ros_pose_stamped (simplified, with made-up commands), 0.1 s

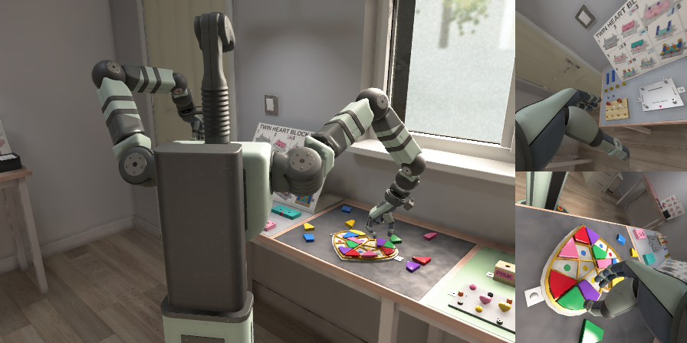R 333 -459 53, 0 -20 -98, 16 97 -19, 33, tips 13 17 104, 20 62 105, 6 62 105, -8 34 55. L 525 203 307, 0 0 -100, -100 0 0, 81, tips 13 10 103, 18 -89 104, 3 -89 105, -11 -90 102. Base. Camera -914 -262 661, 94 16 -31, 16 -99 -2
right_pose: {position: {x: 0.3333, y: -0.4589, z: 0.0525}, orientation: {x: 0.083, y: 0.992, z: -0.098, w: 0.007}}
right_gripper: {position: 0.0330}
right_thumb: {thumb_x: 0.0127, thumb_y: 0.0166, thumb_z: 0.1041}
right_index: {index_x: 0.0201, index_y: 0.0622, index_z: 0.1052}
right_middle: {middle_x: 0.0058, middle_y: 0.0622, middle_z: 0.1054}
right_ring: {ring_x: -0.0085, ring_y: 0.0335, ring_z: 0.0552}
left_pose: {position: {x: 0.5251, y: 0.2025, z: 0.3069}, orientation: {x: 0.707, y: -0.707, z: -0.001, w: 0.001}}
left_gripper: {position: 0.0806}
left_thumb: {thumb_x: 0.0126, thumb_y: 0.0103, thumb_z: 0.1033}
left_index: {index_x: 0.0178, index_y: -0.0890, index_z: 0.1043}
left_middle: {middle_x: 0.0034, middle_y: -0.0895, middle_z: 0.1053}
left_ring: {ring_x: -0.0106, ring_y: -0.0901, ring_z: 0.1021}
base: {forward: 0.0000, left: 0.0000, turn_left: 0.000}

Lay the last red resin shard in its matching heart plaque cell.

right_pose: {position: {x: 0.3138, y: -0.4858, z: 0.0595}, orientation: {x: 0.119, y: 0.990, z: -0.072, w: 0.005}}
right_gripper: {position: 0.0500}
right_thumb: {thumb_x: 0.0127, thumb_y: 0.0064, thumb_z: 0.1041}
right_index: {index_x: 0.0201, index_y: 0.0724, index_z: 0.1052}
right_middle: {middle_x: 0.0053, middle_y: 0.0724, middle_z: 0.1054}
right_ring: {ring_x: -0.0085, ring_y: 0.0337, ring_z: 0.0548}
left_pose: {position: {x: 0.5239, y: 0.2027, z: 0.3074}, orientation: {x: 0.707, y: -0.707, z: 0.000, w: 0.000}}
base: {forward: -0.0001, left: 0.0000, turn_left: 0.000}
